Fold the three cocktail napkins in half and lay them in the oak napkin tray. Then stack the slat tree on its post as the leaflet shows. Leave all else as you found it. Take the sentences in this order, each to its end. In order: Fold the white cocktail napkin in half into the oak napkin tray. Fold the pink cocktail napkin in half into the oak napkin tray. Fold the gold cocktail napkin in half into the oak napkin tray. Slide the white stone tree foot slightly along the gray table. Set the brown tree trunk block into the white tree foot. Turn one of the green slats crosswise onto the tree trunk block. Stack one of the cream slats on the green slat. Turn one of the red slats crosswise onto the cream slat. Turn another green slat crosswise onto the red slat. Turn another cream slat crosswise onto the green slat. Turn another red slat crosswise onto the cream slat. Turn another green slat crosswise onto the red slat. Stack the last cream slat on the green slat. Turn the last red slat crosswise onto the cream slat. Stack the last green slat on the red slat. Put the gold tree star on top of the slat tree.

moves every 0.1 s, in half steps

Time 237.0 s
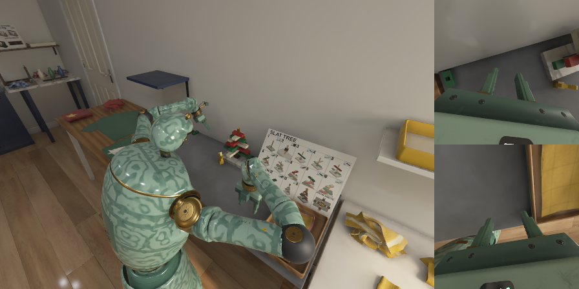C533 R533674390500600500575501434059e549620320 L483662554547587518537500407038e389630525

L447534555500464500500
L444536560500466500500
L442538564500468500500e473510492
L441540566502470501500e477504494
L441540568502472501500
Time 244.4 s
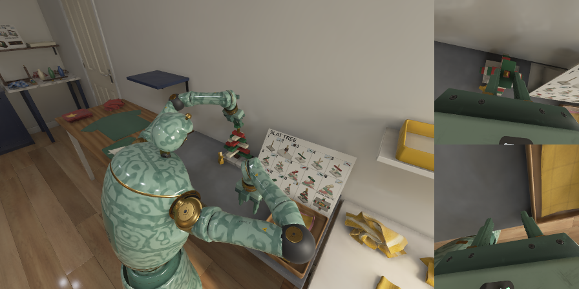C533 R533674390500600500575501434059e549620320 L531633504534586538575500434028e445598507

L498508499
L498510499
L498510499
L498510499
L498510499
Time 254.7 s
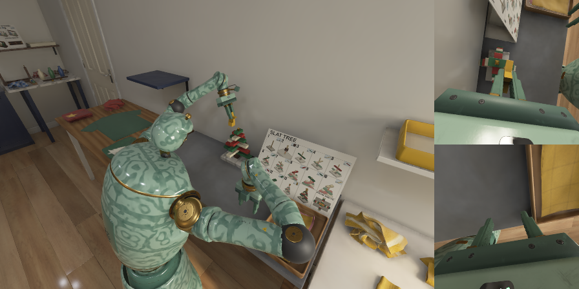C533 R533674390500600500575500434059e549620320 L524621504532589468431499428014e442609515

L565502498501488498500
L544506497
L522506498
hold
hold
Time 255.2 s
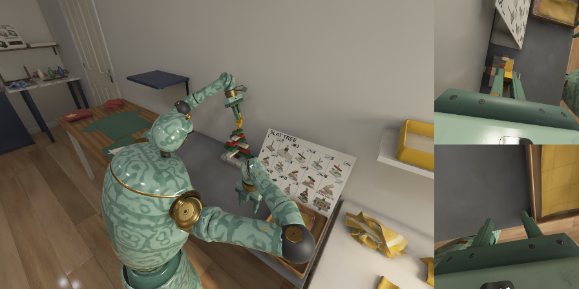C533 R533674390500600500575500434059e549620320 L532622504534589470434500425014e451608509

hold
hold
L499502497500498500500
L499504497
L498508499
L498508499
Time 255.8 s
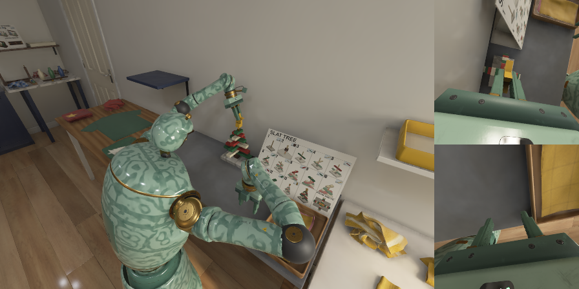C533 R533674390500600500575501434059e549620320 L532623503534589470435500424014e450609510

L498510499
L498508499
L498510499
L498510499
L498508499
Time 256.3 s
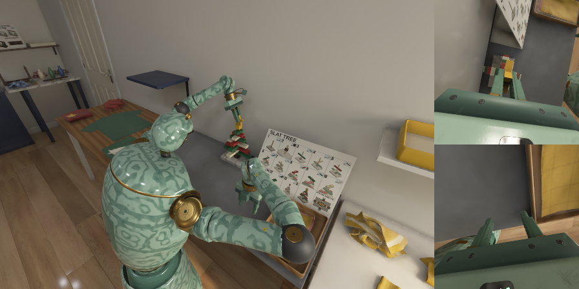C533 R533674390500600500575501434059e549620320 L532626503534589470435500424014e449611511

L498508499
L498508499
L498508499
L500506500
L500504500
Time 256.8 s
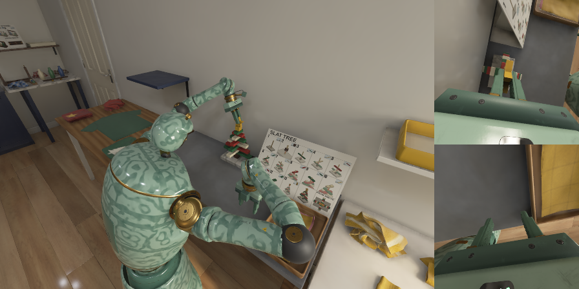C533 R533674390500600500575501434059e549620320 L532629504534589470435500424014e449613512

L499504497
hold
L498502499
hold
hold
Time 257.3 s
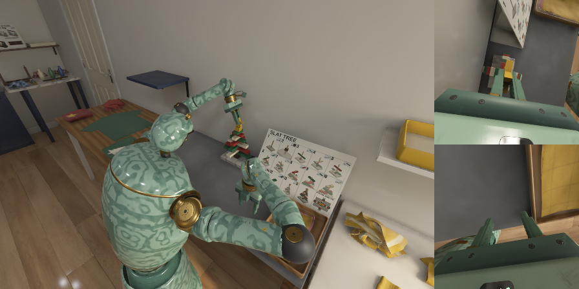C533 R533674390500600500575501434059e549620320 L532629503535589470435500424014e449613513

L500500500500498500524
hold
L498500499
hold
hold
hold
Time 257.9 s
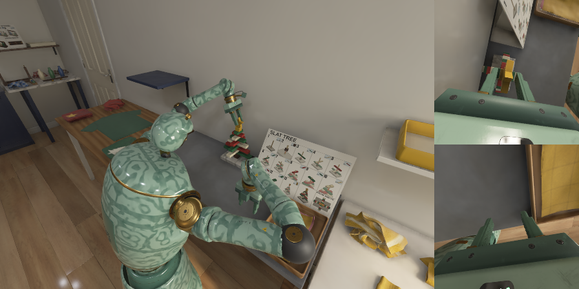C533 R533674390500600500575501434059e549620320 L532630503535589471435500424038e448613513

L486490510
L473482522500500500507e476484508
L454476536e460484515
L438476545502498501510e456488522
L428480546501496503500
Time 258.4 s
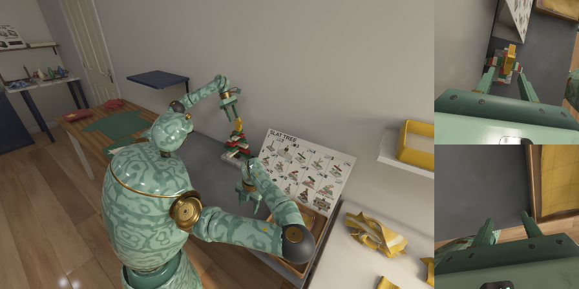C533 R533674390500600500575501434059e549620320 L523626510535589471436501423050e441611516

L421486541500492504504
L418492531502488505500
L414498524502486505503
L412502512502482505500
L411504503502478505500
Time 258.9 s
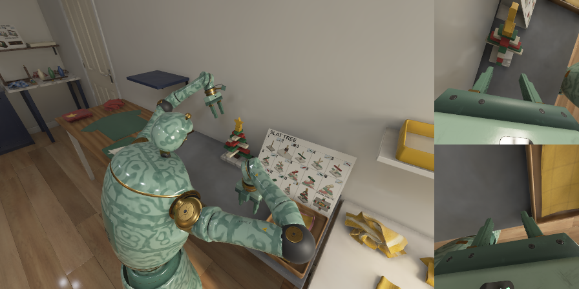C533 R533674390500600500575501434059e549620319 L502624518535591477445500416057e421612523

L411506493502476505500
L413508487502474505503
L418510480500472506500
L428512475500474506500
L444512477500480504500
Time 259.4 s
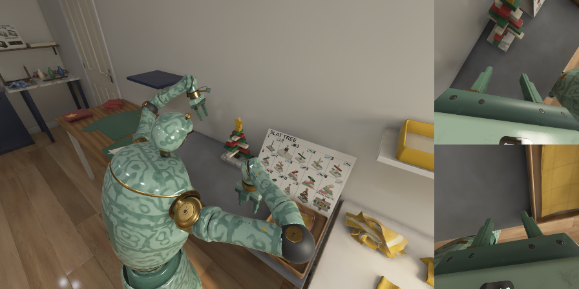C533 R533674390500600500575501434059e549620319 L480627515537592487467500406060e399614524

L463508484501486503500
L480504490
L493500495499498502500
hold
hold
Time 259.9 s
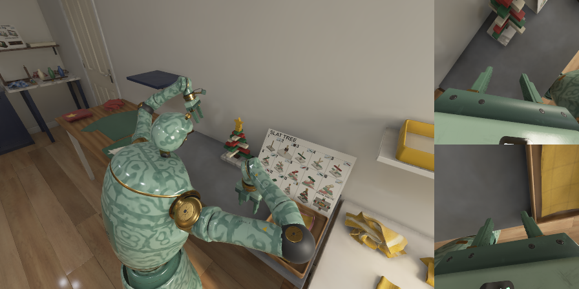C533 R533674390500600500575501434059e549619320 L476628512536593490473500404060e394615524

hold
hold
hold
hold
hold
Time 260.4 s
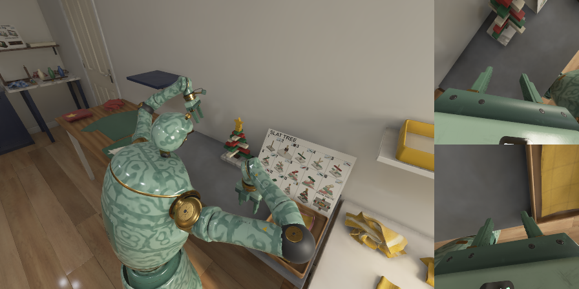C533 R533674390500600500575501434059e549619320 L476628512536593490473500404060e395615524

hold
hold
hold
hold
hold
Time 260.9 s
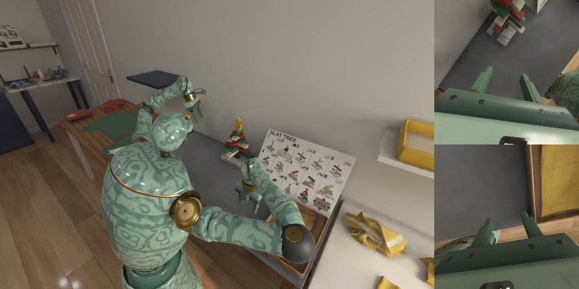C533 R533674390500600500575500434059e549619320 L476628512536593490473500404060e395615524

done
